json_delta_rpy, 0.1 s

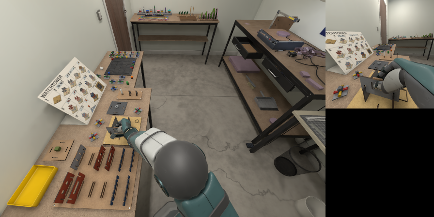R 10 701 88, -51 51 -70, 65 76 8, 0, tips 16 42 124, 24 54 126, 6 53 125. Base. Head 52 50. Camera -13 233 732, 39 51 -77, 79 -61 0

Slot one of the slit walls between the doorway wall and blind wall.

{"arm": {"rotation": {"roll": 0.5, "pitch": 0.0, "yaw": 0.0}}}
